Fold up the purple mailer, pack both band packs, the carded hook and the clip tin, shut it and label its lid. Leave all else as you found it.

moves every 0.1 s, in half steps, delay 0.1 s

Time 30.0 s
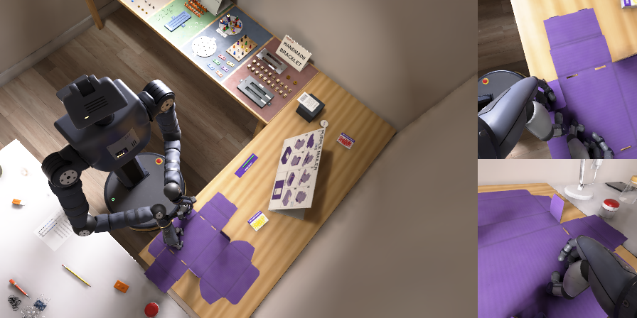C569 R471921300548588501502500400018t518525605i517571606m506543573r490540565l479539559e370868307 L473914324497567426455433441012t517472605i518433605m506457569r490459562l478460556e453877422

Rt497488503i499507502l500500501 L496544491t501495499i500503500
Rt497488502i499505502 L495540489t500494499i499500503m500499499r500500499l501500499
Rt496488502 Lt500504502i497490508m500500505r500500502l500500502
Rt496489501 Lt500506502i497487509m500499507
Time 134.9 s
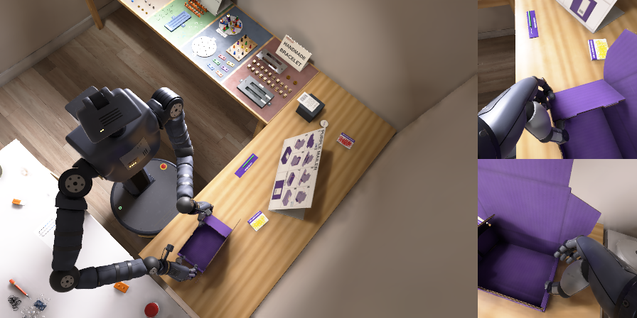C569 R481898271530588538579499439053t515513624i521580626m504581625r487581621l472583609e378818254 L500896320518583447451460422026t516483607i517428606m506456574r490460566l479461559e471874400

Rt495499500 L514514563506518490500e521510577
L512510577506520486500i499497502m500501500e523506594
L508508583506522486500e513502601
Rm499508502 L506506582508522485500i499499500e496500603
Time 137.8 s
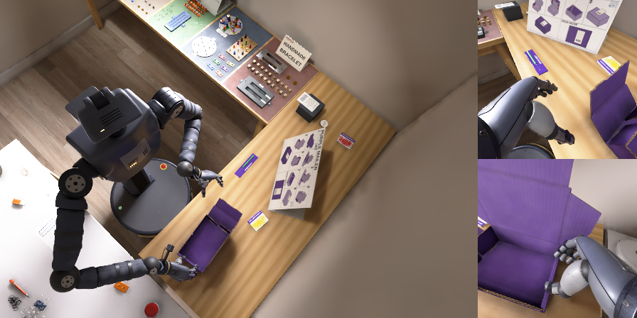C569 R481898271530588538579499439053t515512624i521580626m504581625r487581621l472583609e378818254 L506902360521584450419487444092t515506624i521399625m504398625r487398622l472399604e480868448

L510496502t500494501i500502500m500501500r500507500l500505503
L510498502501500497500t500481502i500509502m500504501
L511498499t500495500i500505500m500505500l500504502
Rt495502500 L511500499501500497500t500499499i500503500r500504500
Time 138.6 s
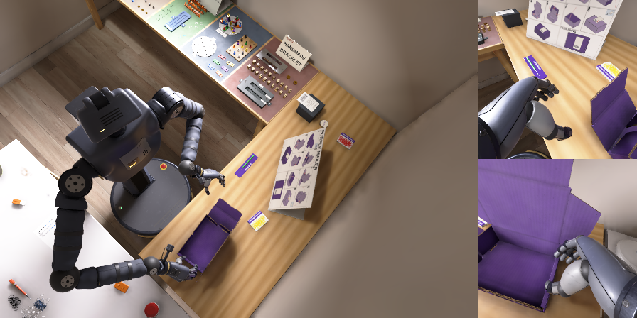C569 R481898271530588538579499439053t515513625i521580626m504581625r487581621l472583609e378818254 L510900360523584450417490445072t515496625i521409625m504409625r487409622l473408608e482867449

Rt495502499 L513504494501500497500t500497500i500505500m500505500r500504500l500506501
L513506491t500496500i500506500m500505500r500504500
L512506492501502497500m500505500r500505500l500505500
L512506492503502496500t500497500i500505500m500505500r500505500l500503500
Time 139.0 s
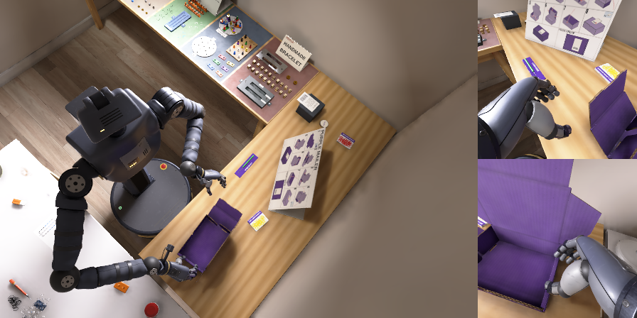C569 R481898271530588538579499439053t515513624i521580626m504581625r487581621l472583609e378818254 L512901359525583450417492445061t515491625i521415625m504415626r488414622l473415609e483867449

L511506490t500497500i500505500m500505500r500505500l500505500
L509508487502500499500t500496500i500505500m500505500r500505500l500503500
Rm500505502 L507508487501500497500t500496500i501505500m500505500r500505500l500505500
Rt496503500 L507508487t500496500i501505500m500505500r500505500
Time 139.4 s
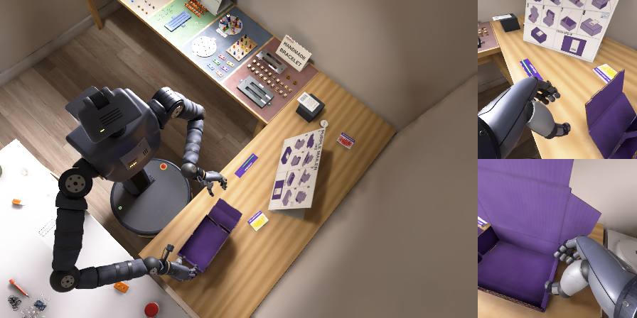C569 R481898271530588538579499439053t515513624i521580626m504581625r487581621l472583609e378818254 L513902358526583451417494445051t515487625i521421625m504421626r488421622l472420609e483868447

L507508487501502497500t500496500i500505500m500505500r500505500l500505500
L508510485t500496500i500505500m500504500r500504500
Rt495503500m499504503 L506510486t500496500i500505500m500505500r500505500l500505500
L506510486t500495500i500504500
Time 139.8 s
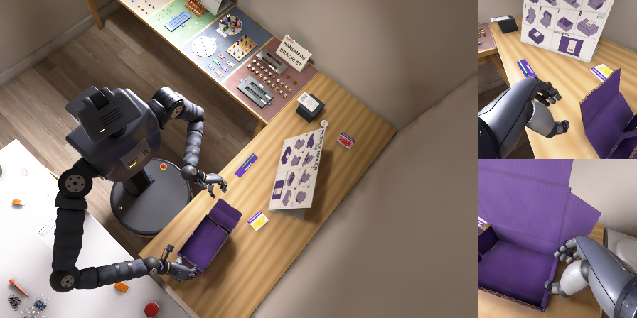C569 R481898271530588538579500439053t515513624i521580626m504581625r487581621l472583609e378818254 L514904355527583451416496446041t515483625i521427625m504427626r488426622l472425609e483868444

L510510484t500495500
Rm499504502 L528508475t500497500e515504477
L543504465t501490498i500505499m500503499r500501500e524502468
Rm498503502 L543498461497498504500t500498500i500501500m500501500e521502465
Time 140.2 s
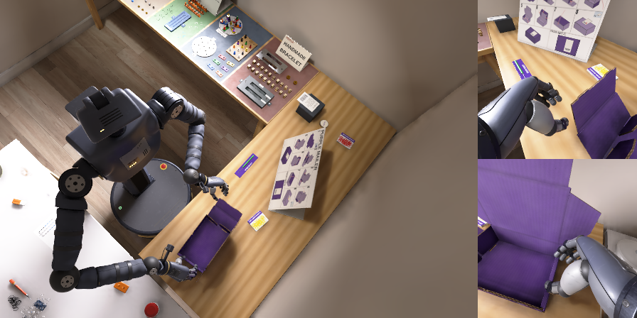C569 R481898271530588538579499439053t515513625i521580626m504581626r487581621l472583609e378818254 L519905350527583451416496446032t515477624i521430625m504430625r488429622l472427609e486869440

L529492461491494509500i500499500
L505486462483490515500
L483480462478488522500m500499500
Rt496503499 L476480461475488526500t500501500
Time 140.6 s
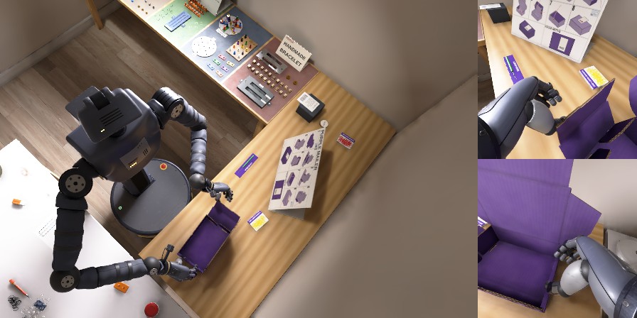C569 R481898271530588538579499439053t515513625i521580626m504581625r487581621l472583609e378818254 L520901342522580443421481442032t515476625i521430625m504430625r488429622l472427609e485871433

L476484461474492524500t500503500i500499500m500498500r500498500l500498500
L475488454479494520500e486510476
Rt496504499 L474490453486496516500t500504500i500499500e489508465
L483494466
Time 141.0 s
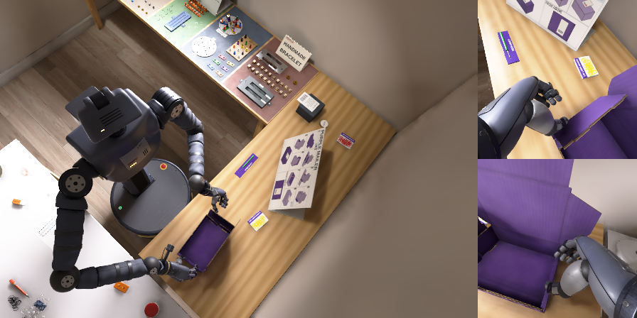C569 R481898271530588537579499439053t515513624i521580626m504581625r487581621l472583609e378818254 L514898333514573433428460443034t515478624i521429625m504428625r488428622l472425609e481873427

Rm499503502
L501502497500500500500
hold
Rt497504500 L502504495t500504500i500497500m500498500r500498500l500498500
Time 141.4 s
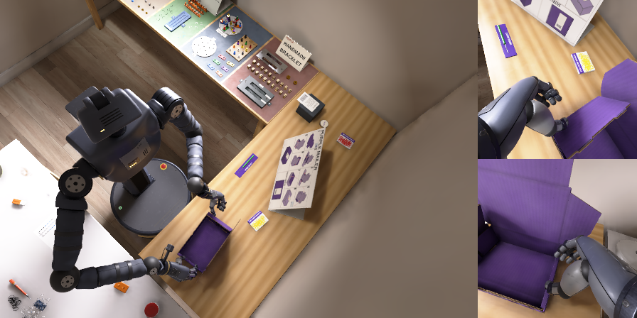C569 R481898271530588537579499439052t515513624i521580626m504581625r487581621l472583609e378818254 L513897332513572432429459443036t515479624i521428625m504428625r488427622l472425609e480874426

L491504473502500504500
L478504453504498509500t499506500i500496500m500496500r500496500l500496500
L476512443510498506500t500506500i500497500m500496500
L479524445517500503500t500508500r500497500l500497500e496500430
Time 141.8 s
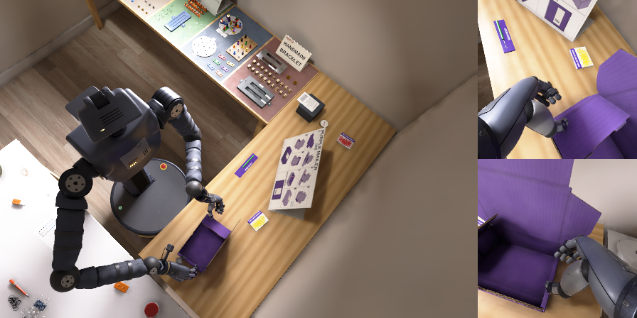C569 R481898271530588538579499439052t515514624i521580626m504581625r487581621l472583609e378818254 L510898324511574434431458441041t516481624i521424625m504424626r488424622l472422609e478875417

Rt497503501 L489536456522498500500t499508500
L500544469524496499500t498502500m500501500r500502500l500502500
L509542482522498500500t499488499i500504499m500503499
Rt497502500 L516536492518502500500r500506500l500506500
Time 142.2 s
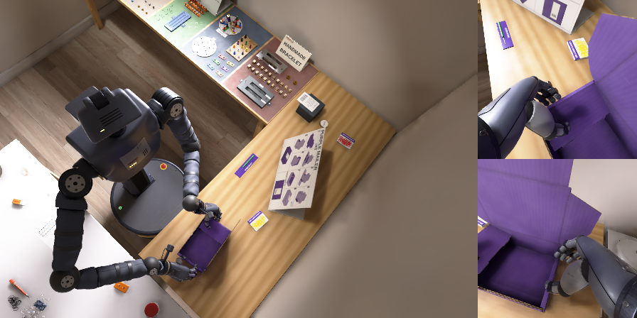C569 R481898271530588538579500439052t515514625i521580626m504581626r487581621l472583609e379818254 L508906318512584447432468434047t515486624i521424625m504424625r488424622l472422609e478874405

R498526505500500504500 L518526495514502497500t500489500i500503500
L513520496511500495500t501494500i500503500r500504500l500504500
L509512496515496490500t501495499m500501500
Rt497501499m499502501 L504506496520492486500t501493499i500502500m500502500r500502500l500502500
